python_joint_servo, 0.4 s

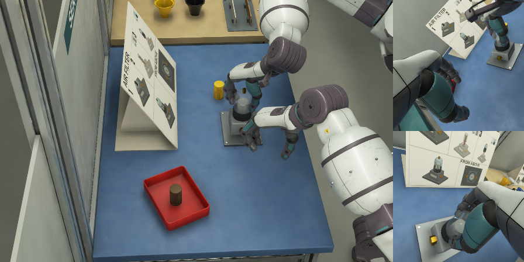R joints 149 22 -97 119 -100 103 -54, 636 36 969, -1 2 -100, 83 -55 -1, 46, tips 20 23 153, 31 88 154, 5 90 154. L joints 125 81 -55 132 94 -82 30, 554 302 1061, -1 1 -100, -92 40 1, 60, tips 21 -18 153, 30 -99 154, 6 -98 154. Torso joints 270. Camera 645 1312 2126, 7 -70 -71, -99 -11 1
right.servo_j([2.598, 0.390, -1.695, 2.076, -1.752, 1.806, -0.936])
right.gripper.move(0.046)
right.move_thumb(0.020, 0.023, 0.153)
right.move_index(0.031, 0.088, 0.154)
right.move_middle(0.005, 0.090, 0.154)
left.servo_j([2.176, 1.409, -0.967, 2.304, 1.644, -1.439, 0.518])
left.gripper.move(0.060)
left.move_thumb(0.021, -0.018, 0.153)
left.move_index(0.030, -0.099, 0.154)
left.move_middle(0.006, -0.098, 0.154)
torso.move(0.270)

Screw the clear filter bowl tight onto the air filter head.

right.servo_j([2.696, 0.236, -1.833, 1.864, -1.371, 1.922, -0.365])
right.gripper.move(0.031)
right.move_thumb(0.025, 0.058, 0.143)
right.move_index(0.030, 0.066, 0.148)
right.move_middle(0.006, 0.077, 0.151)
left.servo_j([2.177, 1.409, -0.966, 2.305, 1.644, -1.438, 0.520])
